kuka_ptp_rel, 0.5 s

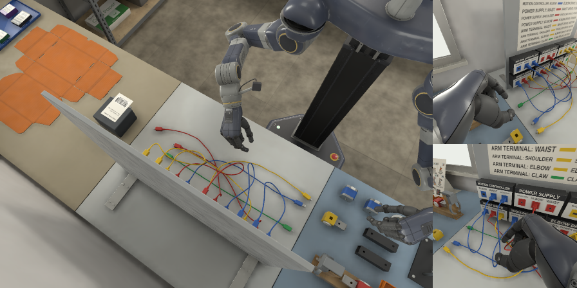R joints 99 50 -87 125 78 -63 23, 393 -185 192, 2 61 -79, 99 10 10, 12, tips 15 28 124, 15 66 126, 6 44 74, -10 40 66, -22 39 59. L joints 61 39 -30 112 80 -100 13, 422 221 272, -2 -61 -79, -95 26 -17, 12, tips 15 -27 125, 15 -66 125, 6 -43 74, -10 -40 66, -22 -39 59. Torso joints 529. Base. Camera 736 -63 1056, -31 -23 -92, -54 84 -3

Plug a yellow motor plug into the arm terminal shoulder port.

R: PTP_REL {A1 -6.68, A2 -19.47, A3 -26.94, A4 6.07, A5 -48.60, A6 0.31, A7 27.54}
R: GRIP(11.9)
L: GRIP(12.1)
